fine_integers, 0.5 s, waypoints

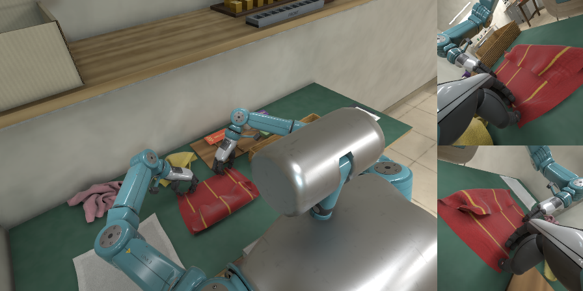R 583 -94 15, 0 0 -100, -17 99 0, 29, tips 15 24 124, 21 66 124, 4 70 125. L 578 87 14, 0 -1 -100, 17 99 -1, 24, tips 15 -29 123, 21 -66 125, 4 -68 125. Base. Camera -37 298 794, 64 -38 -66, -55 -83 -6
58293,-9444,1473,-2702,31251,15,2917,1540,2397,12404,2079,6621,12439,450,7006,12461,57838,8744,1419,2684,31255,-172,2390,1537,-2854,12292,2097,-6641,12460,403,-6847,12461,0,0,0

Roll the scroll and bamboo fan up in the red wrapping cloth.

58133,-8821,1103,-2735,31287,134,828,1625,3916,12123,2080,5986,12331,451,6501,12445,57801,8504,1066,2684,31282,-140,720,1597,-3794,12092,2101,-5862,12315,403,-6227,12330,0,0,4
